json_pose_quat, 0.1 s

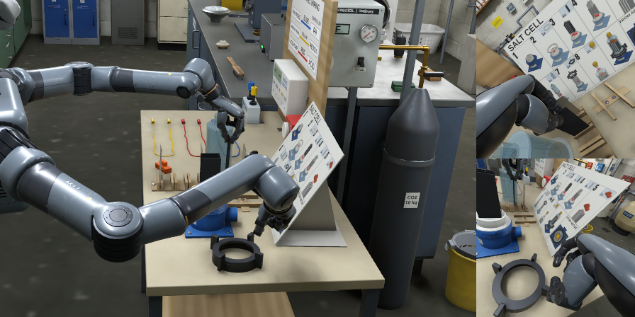R 640 -275 962, -21 30 -93, 82 57 0, 7, tips 17 30 107, 25 62 109, 6 44 75, -13 40 67. L 727 183 1010, 0 1 -100, -97 25 0, 0, tips 16 -41 123, 24 -54 125, 6 -53 124, -13 -40 62. Camera 24 -1535 1744, 36 84 -39, 93 -37 6
{"right": {"position": [0.640, -0.275, 0.962], "rotation": [0.167, -0.455, -0.870, -0.085], "gripper": 0.007, "thumb": [0.017, 0.030, 0.107], "index": [0.025, 0.062, 0.109], "middle": [0.006, 0.044, 0.075], "ring": [-0.013, 0.040, 0.067]}, "left": {"position": [0.727, 0.183, 1.010], "rotation": [0.003, -0.611, 0.792, 0.002], "gripper": 0.000, "thumb": [0.016, -0.041, 0.123], "index": [0.024, -0.054, 0.125], "middle": [0.006, -0.053, 0.124], "ring": [-0.013, -0.040, 0.062]}}

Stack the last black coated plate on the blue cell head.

{"right": {"thumb": [0.017, 0.029, 0.107], "index": [0.025, 0.063, 0.109], "ring": [-0.013, 0.040, 0.066]}, "left": {"position": [0.715, 0.166, 1.040], "rotation": [0.011, -0.548, 0.836, 0.007], "thumb": [0.018, -0.057, 0.116], "index": [0.023, -0.045, 0.121], "middle": [0.006, -0.045, 0.120], "ring": [-0.013, -0.040, 0.060]}}
